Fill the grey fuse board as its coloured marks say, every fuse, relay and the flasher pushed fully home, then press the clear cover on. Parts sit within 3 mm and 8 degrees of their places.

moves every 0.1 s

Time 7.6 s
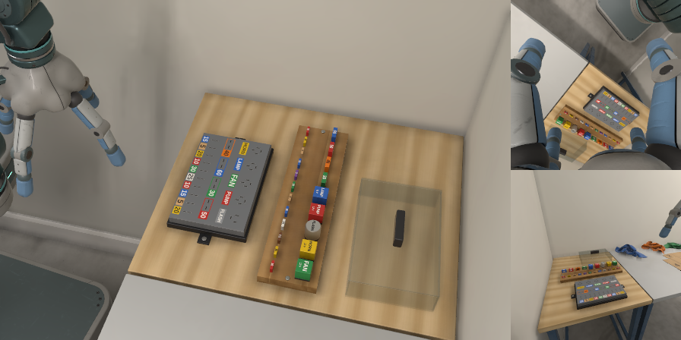C549 R428674415500600500533500594160t500407658i593500658m500593658r407500658e364634434

hold
B504500501
B515500505
B530500510
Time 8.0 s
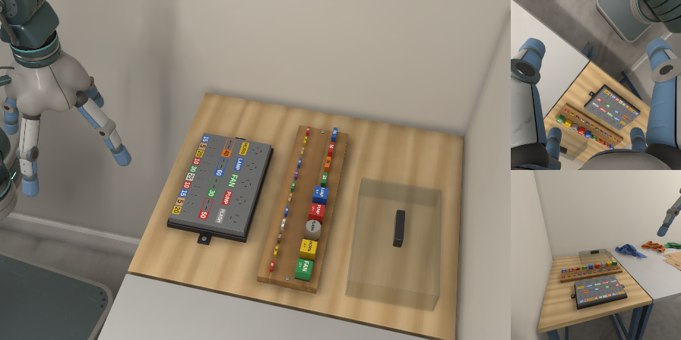C549 R430674415500600500533500594160t500407658i593500658m500593658r407500658e366634434

B542501514
B551501517
B556501517
B556501517
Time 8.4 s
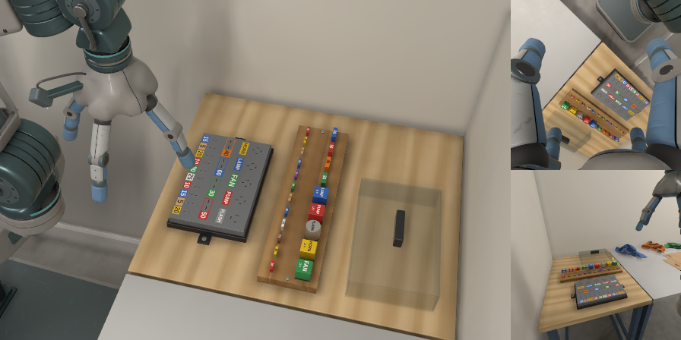C549 R457674412500600500528500596160t500407658i593500658m500593658r407500658e388634429

B553501516
B546501514
B534500510
B520500506
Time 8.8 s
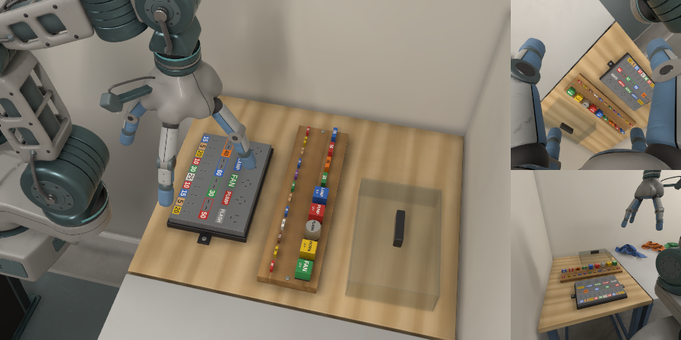C549 R476674412500600500524500597160t500407658i593500658m500593658r407500658e408634425

B508500502
hold
hold
hold
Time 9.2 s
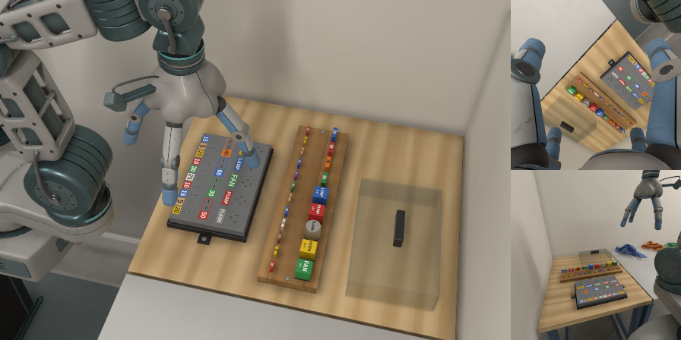C549 R476674412500600500524500597160t500407658i593500658m500593658r407500658e410634425

hold
hold
R501501500500501500500
R504503501500504500500e502499497
R508506503500507500500e504499494
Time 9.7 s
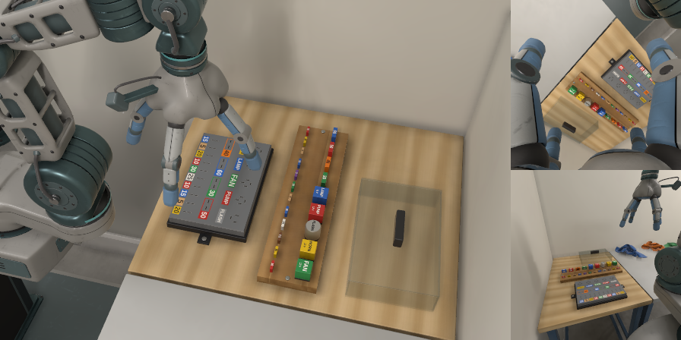C549 R477675412500600500526500596160t500407658i593500658m500593658r407500658e410634424

R512508504500510500500e507498491
R515511506500513500500e509498490
R518514509500516500500e510497489
R519517513500518500500e512497488
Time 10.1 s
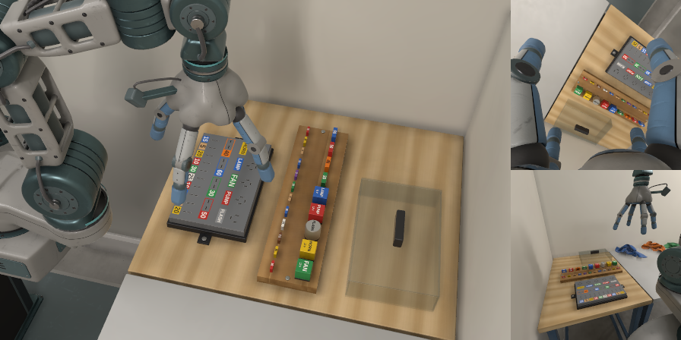C549 R484680415499600500547501588160t500407658i593500658m500593658r407500658e414633420

R520520516500520500500e513498487
R519523520501523499500e514499488
R518526523501525499500e514499489
R515527527500526499500e515499491
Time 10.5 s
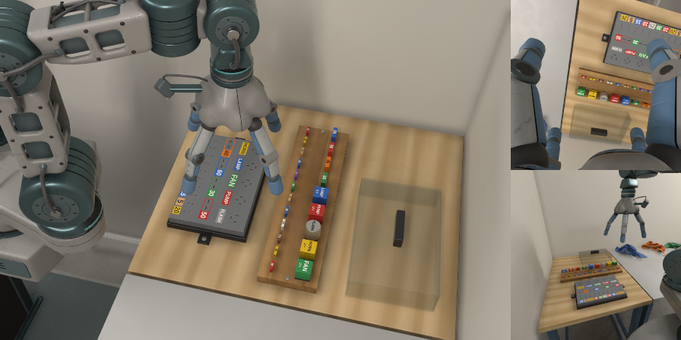C549 R492690424500600500574500567160t500407658i593500658m500593658r407500658e421632416

R512528531500526500500e515500494
R508530533500526500500e515501497
R504531534501527499500e513502498
R500531535501526499500e511503500
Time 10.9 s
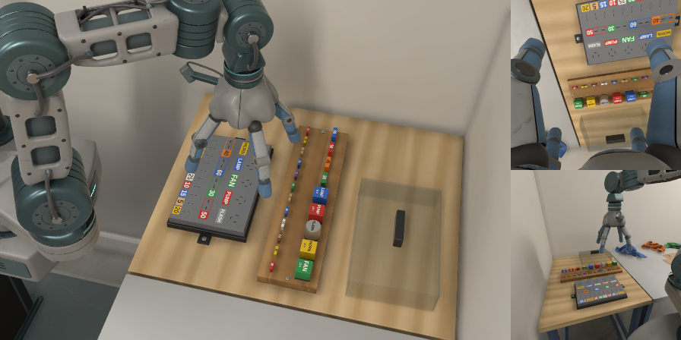C549 R495703438500600499594500533160t500407658i593500658m500593658r407500658e427633414

R495530535501525499500e510503503
R492530534501524500500e508503504
R490528531501522500500e507504505
R488525527501520500500e505504506
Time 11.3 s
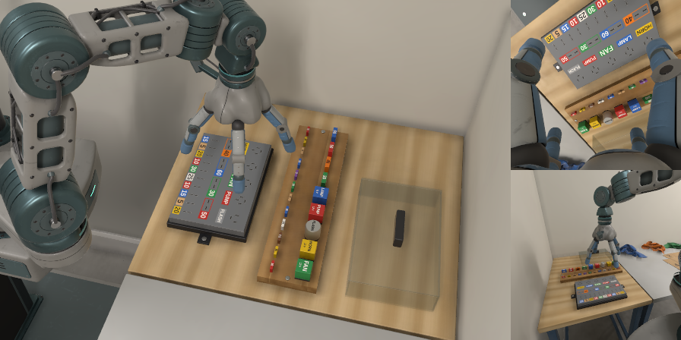C549 R493714451500600499600500503160t500407658i593500658m500593658r407500658e431634417

R488522524501517500500e503504506
R488519521501514500500e502504505
R490515516500511500500e501502505
R492510511500508499500e499502503
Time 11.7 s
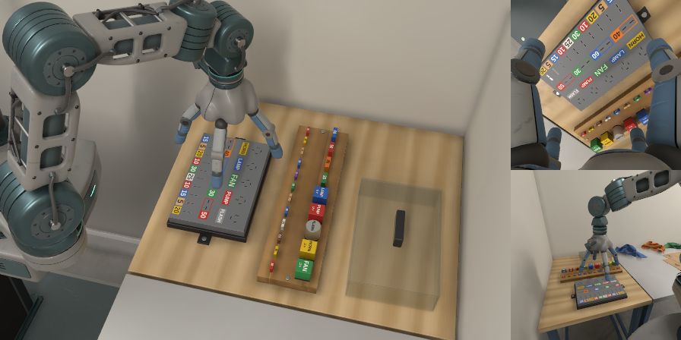C549 R488723460500600499598500481160t500407658i593500658m500593658r407500658e433636420

R495506507501505500500
R498502502501502500500
R500500500
hold
